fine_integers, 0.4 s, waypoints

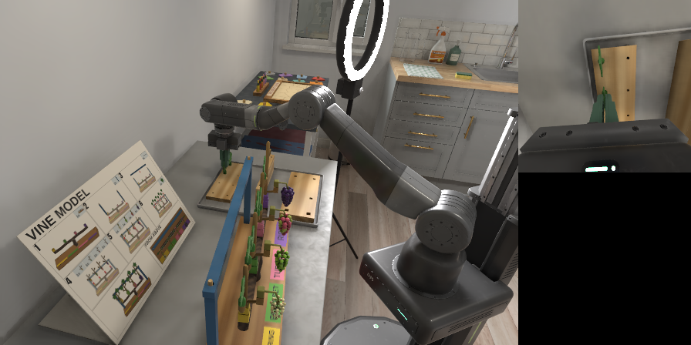R 423 -646 63, 0 0 -100, -82 57 0, 3. Base. Camera 742 434 692, -34 -79 -51, -93 37 4
42275,-64584,6273,-14612,27802,65,255,0,0,0

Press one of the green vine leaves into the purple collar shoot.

42317,-64596,7248,-14610,27797,42,0,-23,-4,-3
